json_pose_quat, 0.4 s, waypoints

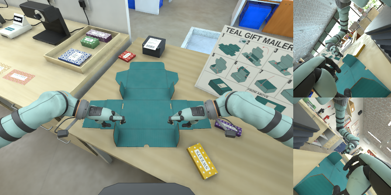R 366 -107 89, 0 43 -91, 0 91 43, 26, tips 13 12 91, 14 66 91, 5 36 62. L 366 107 90, 0 -43 -90, 0 90 -43, 27, tips 13 -12 90, 13 -66 92, 6 -36 62. Base. Head 0 45. Camera 146 0 546, 60 0 -80, 0 -100 0
{"right": {"position": [0.366, -0.107, 0.089], "rotation": [0.001, 0.002, 0.976, 0.218], "gripper": 0.026, "thumb": [0.013, 0.012, 0.091], "index": [0.014, 0.066, 0.091], "middle": [0.005, 0.036, 0.062]}, "left": {"position": [0.366, 0.107, 0.090], "rotation": [0.001, 0.000, 0.976, -0.218], "gripper": 0.027, "thumb": [0.013, -0.012, 0.090], "index": [0.013, -0.066, 0.092], "middle": [0.006, -0.036, 0.062]}, "base": [0.000, 0.000, 0.000], "head": [0.000, 0.780]}

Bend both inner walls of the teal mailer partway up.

{"right": {"position": [0.405, -0.179, 0.075], "rotation": [-0.002, 0.003, 0.982, 0.191], "gripper": 0.029, "thumb": [0.013, 0.011, 0.091], "index": [0.014, 0.068, 0.091], "middle": [0.005, 0.037, 0.062]}, "left": {"position": [0.405, 0.180, 0.075], "rotation": [-0.003, -0.001, 0.982, -0.191], "gripper": 0.028, "thumb": [0.013, -0.011, 0.090], "index": [0.014, -0.067, 0.092]}}
